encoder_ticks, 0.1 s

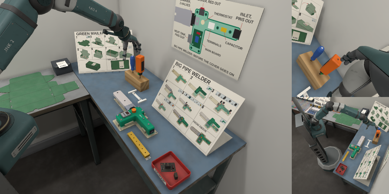R joints 27 44 76 21 1, 700 -307 1070, 3 -1 -100, 89 -46 4, 96, tips 15 -12 123, 21 106 124, 4 106 126. Torso joints 720. Base. Camera -263 -524 1520, 79 11 -61, 14 -99 1
2354,2552,2912,2283,2055,96,15,-12,123,21,106,124,4,106,126,720,0,0,2048

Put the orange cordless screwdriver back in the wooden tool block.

2355,2476,3031,2257,2049,96,15,-12,123,21,106,125,4,107,126,720,0,0,2048
